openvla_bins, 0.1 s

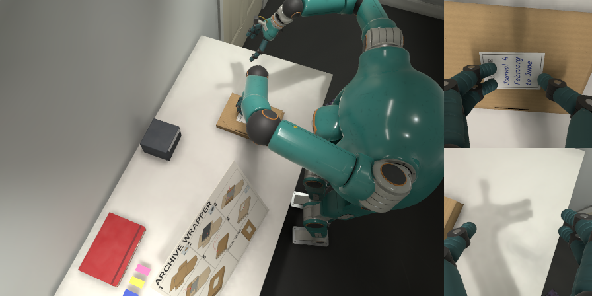R 120 -409 1422, -55 37 75, 0 -90 44, 105, tips 0 -62 145, 12 60 147, -12 60 147. L 117 -135 1375, 0 43 91, 92 35 -17, 50, tips 0 33 145, 12 -34 146, -12 -34 146. Base. Camera 1239, -2 -44 -90

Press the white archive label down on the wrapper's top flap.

128 128 128 128 128 128 214 128 128 128 128 128 128 128 128 128 136 130 125 129 125 129 139 128 129 128 128 127 128 128 127 128 128 128 128
